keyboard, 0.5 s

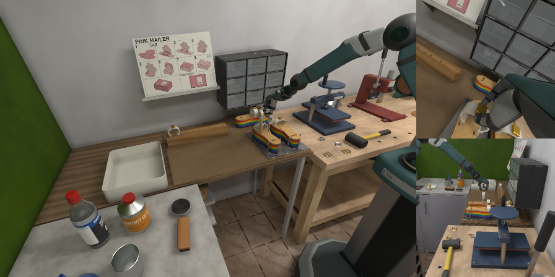R 288 483 973, -28 96 -8, -29 -1 96, 9, tips 15 30 124, 15 63 125, 6 44 65. Base. Camera 1581, -3 54 84, 100 6 0

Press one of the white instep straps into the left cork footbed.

> a1 f33 s1 x9
